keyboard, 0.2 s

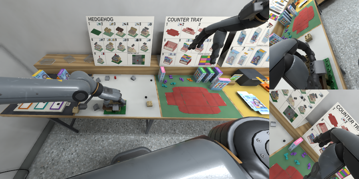R 280 192 355, 0 100 0, -25 0 97, 96, tips 17 -13 122, 29 106 123, 6 107 125, -18 107 121. L -102 441 246, 2 100 -1, -98 2 -21, 14, tips 17 -25 108, 26 -66 109, 6 -45 63, -14 -43 56. Head -14 51. Camera 498, 0 77 63, 100 0 0

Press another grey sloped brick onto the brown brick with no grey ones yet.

L> f1 x14
